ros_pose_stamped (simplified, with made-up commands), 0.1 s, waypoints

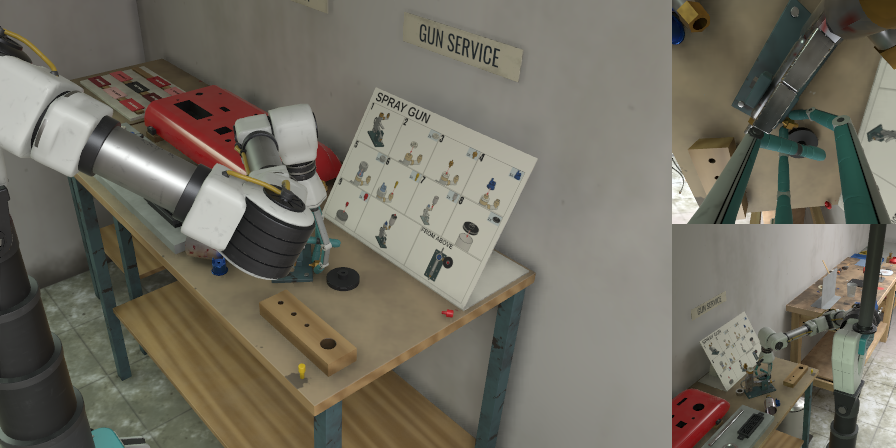R 514 -203 23, 7 -5 -100, 86 -50 9, 44, tips 0 54 154, 14 7 199, -14 7 199. Base. Camera -129 -1076 814, 53 65 -54, 78 -63 0
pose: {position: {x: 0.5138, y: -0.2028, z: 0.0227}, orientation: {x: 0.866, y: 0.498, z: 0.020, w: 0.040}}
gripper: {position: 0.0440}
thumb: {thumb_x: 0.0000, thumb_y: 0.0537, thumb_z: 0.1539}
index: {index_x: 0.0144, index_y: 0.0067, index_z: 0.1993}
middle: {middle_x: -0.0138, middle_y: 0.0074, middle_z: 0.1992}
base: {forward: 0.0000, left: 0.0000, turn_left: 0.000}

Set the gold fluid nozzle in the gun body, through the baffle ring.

pose: {position: {x: 0.5145, y: -0.2027, z: 0.0276}, orientation: {x: 0.863, y: 0.504, z: 0.022, w: 0.037}}
gripper: {position: 0.0291}
thumb: {thumb_x: 0.0000, thumb_y: 0.0536, thumb_z: 0.1547}
index: {index_x: 0.0061, index_y: 0.0054, index_z: 0.1972}
middle: {middle_x: -0.0052, middle_y: 0.0059, middle_z: 0.1969}
base: {forward: 0.0000, left: -0.0001, turn_left: 0.000}
